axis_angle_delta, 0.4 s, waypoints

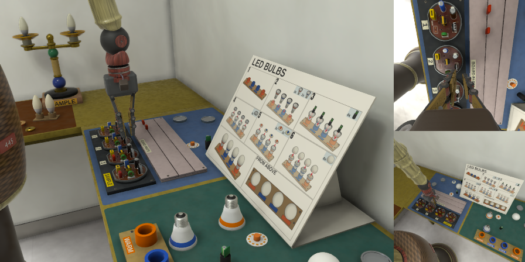R 371 332 852, 0 0 -100, 89 46 0, 17. Base. Camera 735 -705 1286, -13 91 -39, 99 11 -6

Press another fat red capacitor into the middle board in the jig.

position: 2.0 14.6 -0.5; rotation: 1.00 0.06 0.01 0.5
base: 0.0 0.0 0.0
